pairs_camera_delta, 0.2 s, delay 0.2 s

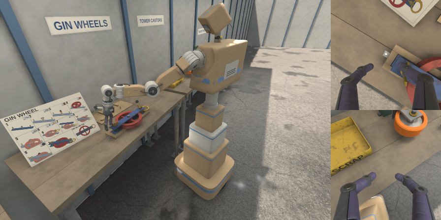R 335 -435 1772, -19 48 86, 91 -24 33, 43, tips 0 -31 146, 0 29 146. L -367 104 1012, -11 91 40, -2 -41 91, 55, tips 0 35 146, 0 -37 146. Base. Camera 678, -4 -86 -51

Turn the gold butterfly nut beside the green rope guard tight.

R: position x=+0 y=+0 z=+1 rotation rx=-0.1 ry=+0.0 rz=+0.0 grip=+1 thumb thumb_x=+0 thumb_y=+1 thumb_z=+0 index index_x=+0 index_y=-1 index_z=+0 | L: position x=+25 y=-18 z=+29 rotation rx=+0.1 ry=+0.4 rz=+0.5 grip=+1 thumb thumb_x=+0 thumb_y=+2 thumb_z=+1 index index_x=+0 index_y=-1 index_z=+1 | base forward=+0 left=+0 turn_left=+0.0
